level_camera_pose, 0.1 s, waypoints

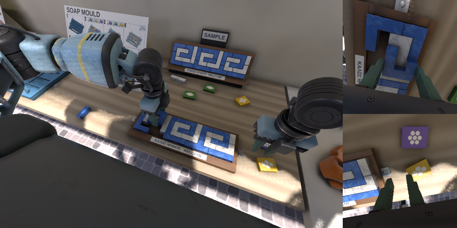R 269 394 165, 0 100 0, 94 0 -35, 25. L -47 418 306, 5 100 -1, 35 0 94, 59. Base. Head 21 53. Camera 1327, 0 80 60, 100 0 0
R567598291500600500594500465025 L488605326505600499535500594059 B500500500 E500500

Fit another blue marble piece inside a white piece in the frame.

R567599291500600500594500465025 L488608327505600500535499594048 E498499
